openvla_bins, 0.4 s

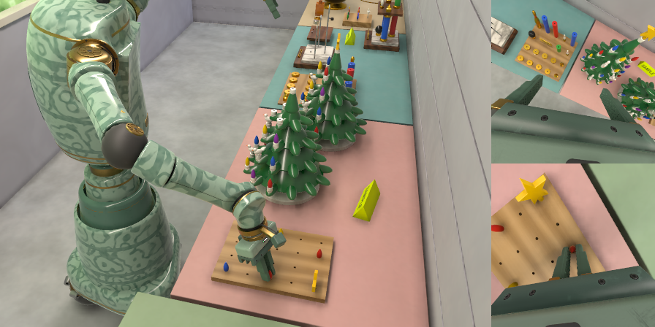R 54 267 1111, 26 87 42, -56 50 -66, 13. L 103 -535 1579, 50 70 50, 0 58 -81, 110. Base. Camera 901, -1 -81 -59

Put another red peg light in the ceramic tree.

128 121 123 128 128 128 16 128 128 128 128 128 128 255 128 128 128
